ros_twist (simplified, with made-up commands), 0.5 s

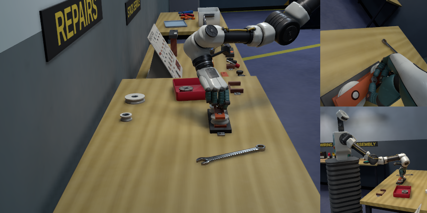R 529 -344 45, 0 1 -100, 28 96 0, 7, tips 17 32 107, 18 63 108, 6 43 74, -10 40 66, -21 39 60. Base. Camera 1541 541 534, -62 -71 -33, -75 66 -4

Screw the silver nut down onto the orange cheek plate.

twist: {linear: {x: -0.001, y: -0.003, z: -0.001}, angular: {x: -0.01, y: 0.01, z: -1.08}}
gripper: {position: 0.000}
thumb: {thumb_x: 0.002, thumb_y: 0.009, thumb_z: -0.007}
index: {index_x: 0.004, index_y: -0.012, index_z: -0.008}
middle: {middle_x: 0.002, middle_y: 0.000, middle_z: -0.007}
ring: {ring_x: 0.000, ring_y: 0.000, ring_z: -0.006}
little: {little_x: 0.001, little_y: -0.001, little_z: -0.005}
cmd_vel: {linear: {x: 0.000, y: 0.000}, angular: {z: 0.000}}
